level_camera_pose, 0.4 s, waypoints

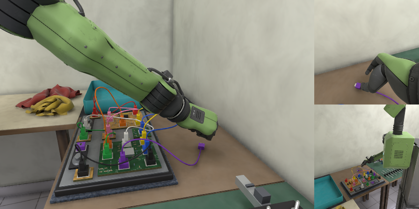R 126 270 558, 12 74 66, 96 7 -26, 16, tips 15 25 124, 15 69 125, 7 43 74, -10 40 66. Base. Camera 359, 0 32 95, 100 1 0
R532567389512574566596507474016t500500500i500500500m500500500r500500500 B500500500

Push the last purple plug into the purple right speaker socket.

R532576389513574566596506474016
